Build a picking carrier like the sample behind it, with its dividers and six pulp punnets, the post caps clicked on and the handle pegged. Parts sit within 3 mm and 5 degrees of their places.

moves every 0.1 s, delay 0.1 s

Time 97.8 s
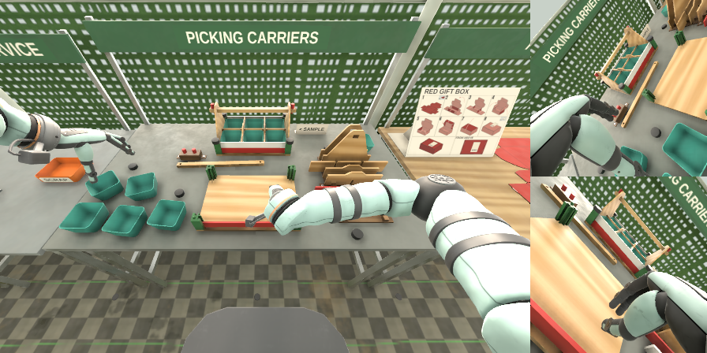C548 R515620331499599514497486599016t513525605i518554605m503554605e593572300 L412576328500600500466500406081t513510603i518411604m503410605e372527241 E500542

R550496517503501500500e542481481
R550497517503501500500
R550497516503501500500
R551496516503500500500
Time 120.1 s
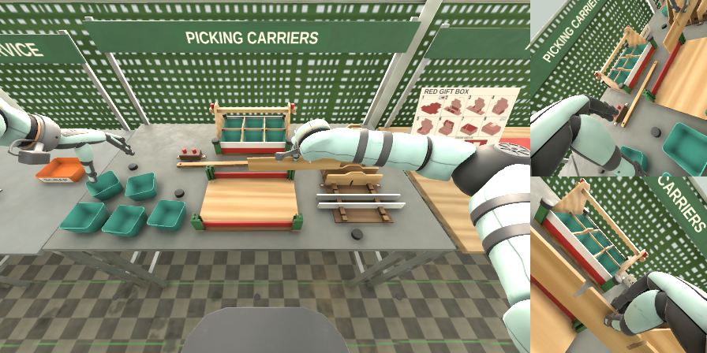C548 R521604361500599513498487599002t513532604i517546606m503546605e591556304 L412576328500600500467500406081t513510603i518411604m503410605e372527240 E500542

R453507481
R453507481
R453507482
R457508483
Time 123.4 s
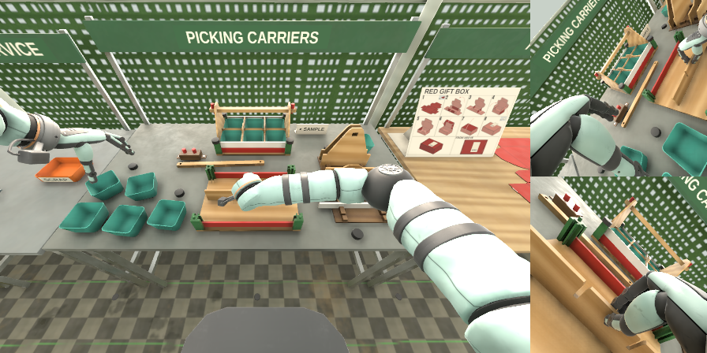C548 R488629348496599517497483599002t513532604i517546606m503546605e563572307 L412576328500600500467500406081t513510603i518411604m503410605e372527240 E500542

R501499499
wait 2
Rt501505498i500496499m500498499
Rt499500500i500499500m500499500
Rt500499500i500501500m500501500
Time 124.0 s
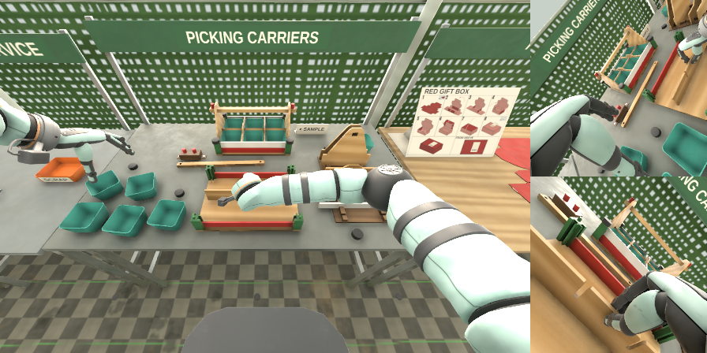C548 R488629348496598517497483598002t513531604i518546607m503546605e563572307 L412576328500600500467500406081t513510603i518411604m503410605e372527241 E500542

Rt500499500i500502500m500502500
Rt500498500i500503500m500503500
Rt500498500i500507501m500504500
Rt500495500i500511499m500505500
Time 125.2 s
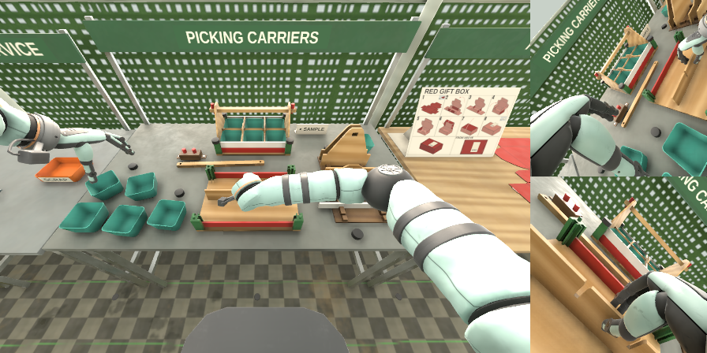C548 R488629348496598517497483599015t512525605i517553606m503553605e563572307 L412576328500600500466500406081t513510603i518411604m503410605e372527240 E500542

R501491499
R501482499
R503475499e503485504
R506472500
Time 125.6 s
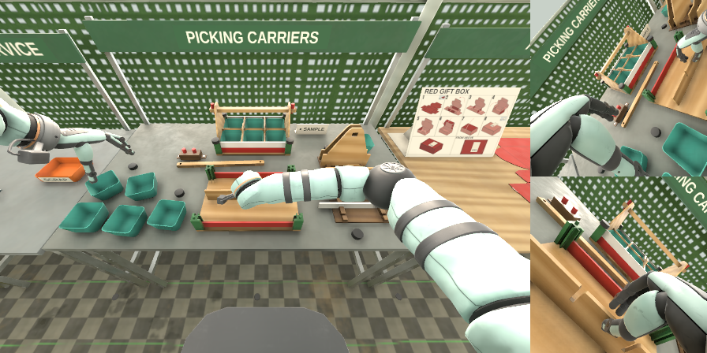C548 R488622348496598517497483598015t512525605i517553606m503553605e564568308 L412576328500600500466500406081t513510603i518411604m503410605e372527240 E500542

R519477503
R534486505499501500500
R544493507
R550496508499500500500e541491492
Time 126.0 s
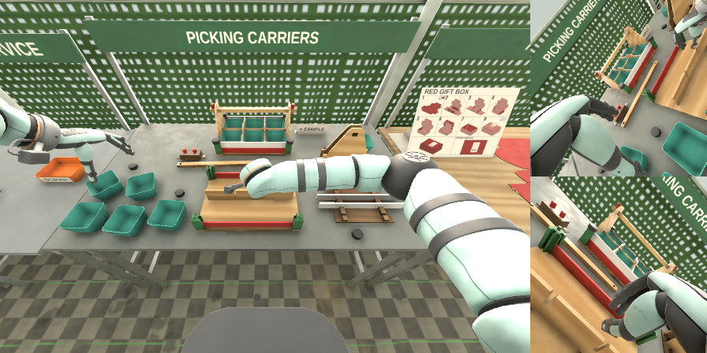C548 R499616350496599516498483599015t512525605i517553606m503553605e577564308 L412576328500600500466500406081t513510603i518411604m503410605e373527241 E500542

R552497509498500499500e542489490
R551497509498501499500e538490488
R551497508
R551496508499501499500
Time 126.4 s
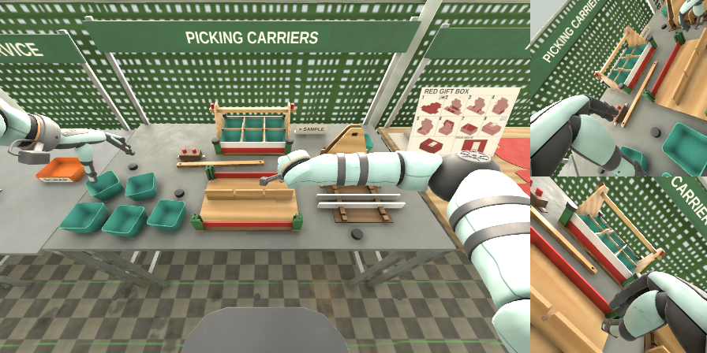C548 R521615355497599514498486599015t512525605i517553606m503553605e596559302 L412576328500600500466500406081t513510603i518411604m503410605e372527240 E500542

R552497509498501499500
R552498509
R551497508498500500500e528488480
R551497508e524486481
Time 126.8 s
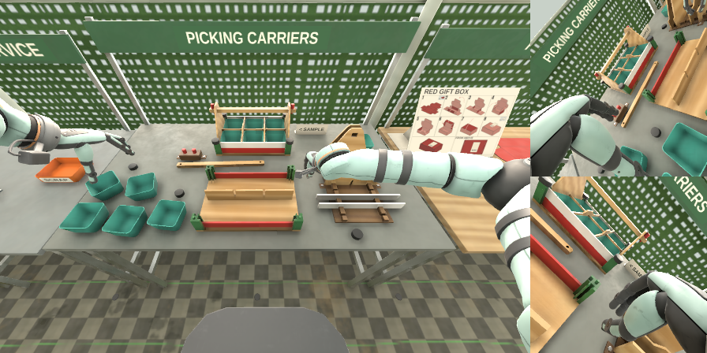C548 R544615359498599512499488599015t512525605i517553606m503553605e610555293 L412576328500600500466500406081t513510603i518411604m503410605e372527241 E500542

R552497509499501499500
R552497509499501499500
R551496509499500499500
R550497508498500499500
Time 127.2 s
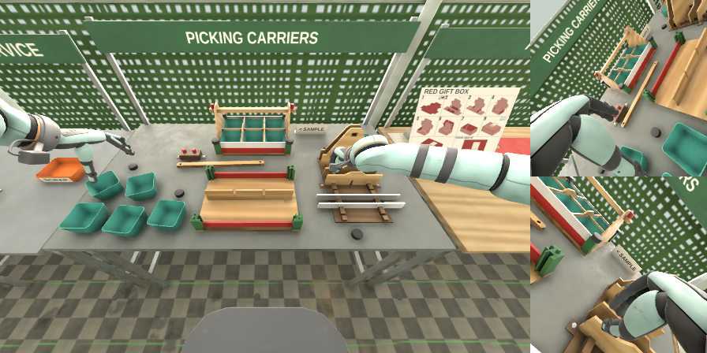C548 R567614363499600510499490600015t512525605i517553606m503553605e619550284 L412576328500600500466500406081t513510603i518411604m503410605e372527241 E500542

R546500507
R538503506499501500500
R524511504
R512518501
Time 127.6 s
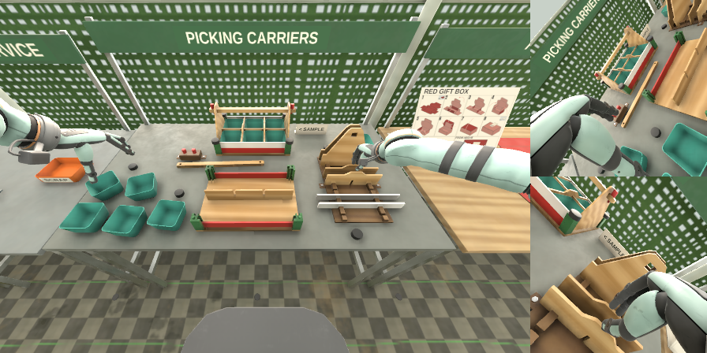C548 R585615367499600508500492600015t512525605i517553606m503553605e623550280 L412576328500600500466500406081t513510603i518411604m503410605e372527241 E500542

R504518500500500499500
R500514499
R499512498
R500510499
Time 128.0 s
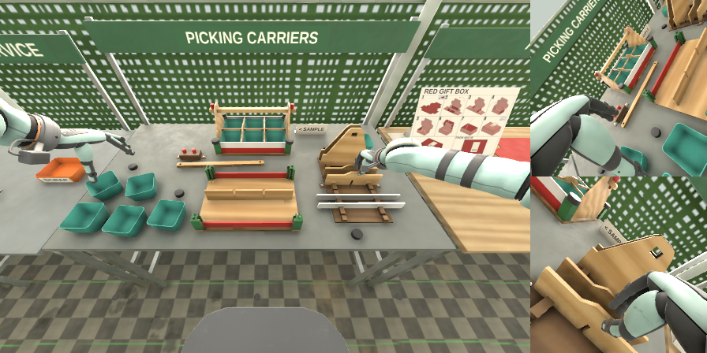C548 R587623367500600507500493600015t512525605i517553606m503553605e622554280 L412576328500600500466500406081t513510603i518411604m503410605e372527241 E500542

R500505499
hold
hold
R500499499
Rt500504500i500496500m501497500
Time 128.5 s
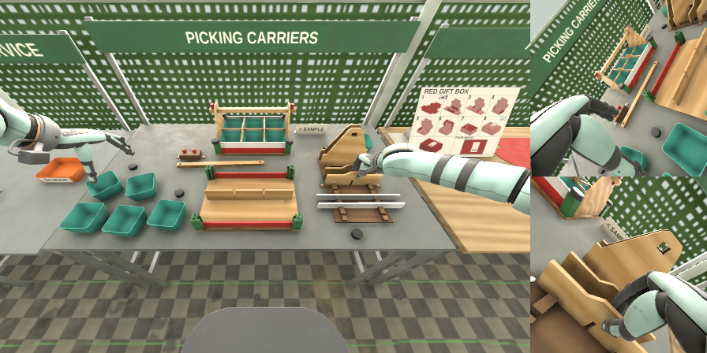C548 R587626367500600507500493600015t512525605i517553606m503553605e622555281 L412576328500600500467500406081t513510603i518411604m503410605e372527241 E500542

Rt500506500i500494500m501494500
Rt500506500i500494500
Rt500506500i500494500m500494500
Rt500506500i500494500m500494500
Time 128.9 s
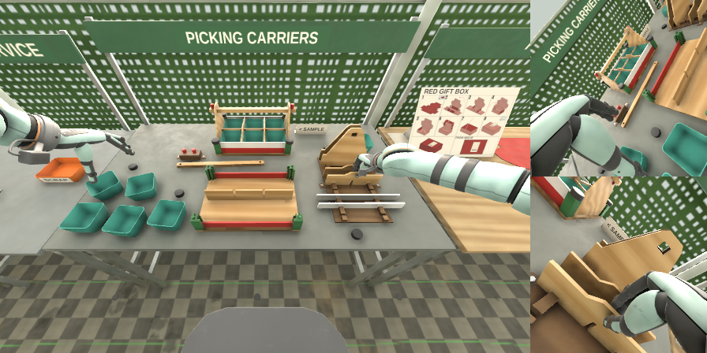C548 R587626367500600507500493600004t512531605i517547606m504547606e622555281 L412576328500600500466500406081t513510603i518411604m503410605e372527241 E500542

Rt500502499i500497499m500499499
Rt501506498i500496498m500499499
Rt501511496i500494497m500498498
Rt502513495i500493497m500497498
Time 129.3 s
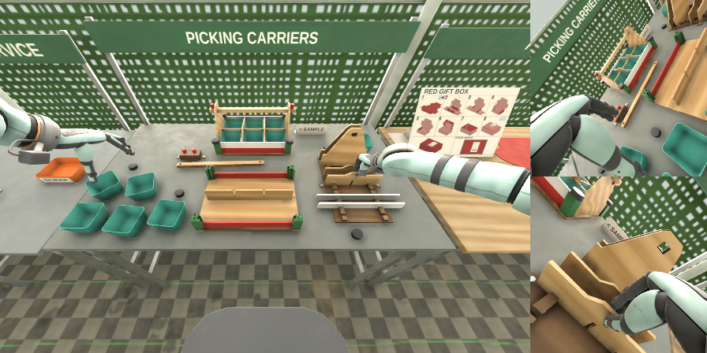C548 R587626367500600507500493600002t512531605i518546606m504547606e622555281 L412576328500600500467500406081t513510603i518411604m503410605e372527241 E500542

Rm500496498
Rt501512496i499491497
Rm500495498
hold
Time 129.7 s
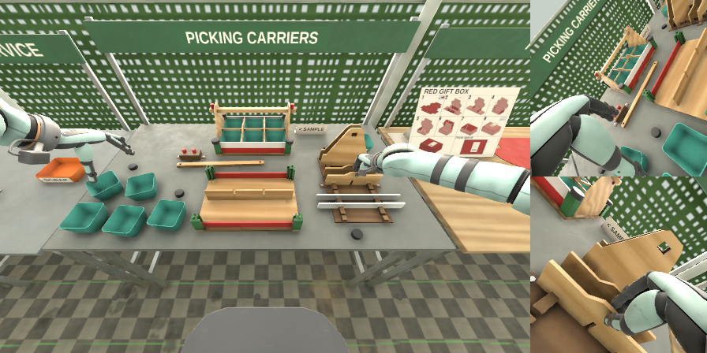C548 R587626367500600507500493600001t513532605i518545606m504546605e622555281 L412576328500600500466500406081t513510603i518411604m503410605e372527241 E500542

hold
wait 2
R499498499
hold
hold
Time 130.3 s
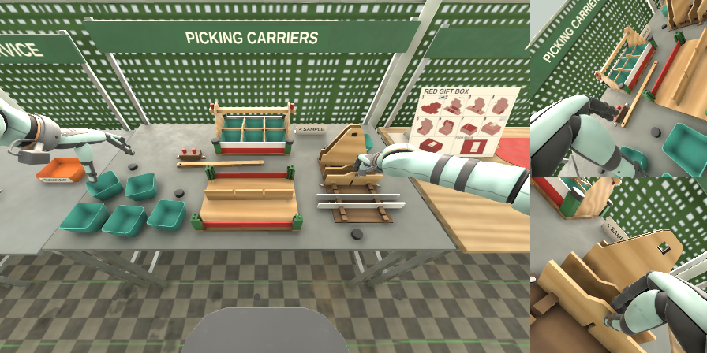C548 R587626367500600507500493600001t513531605i518545606m503546605e622555281 L412576328500600500467500406081t513510603i518411604m503410605e372527241 E500542

hold
Rt502512496i499494498
hold
hold
hold
Rm500496498
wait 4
R500491499
R500482499e500488501
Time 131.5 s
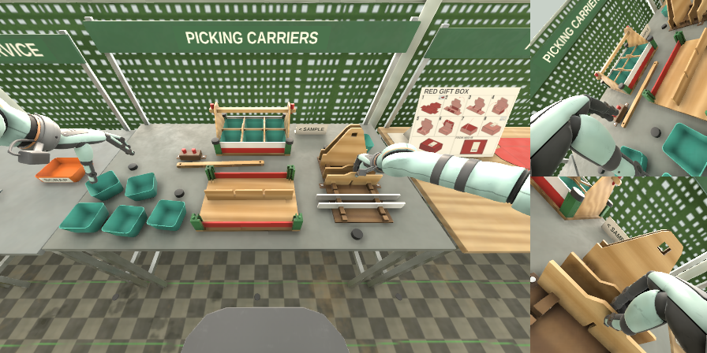C548 R587623367500600507500493600002t513532605i517546606m503546605e622554281 L412576328500600500466500406081t513510603i518411604m503410605e372527240 E500542

R500475499
R499469498
R496461498500499500500
R491457497500496500500
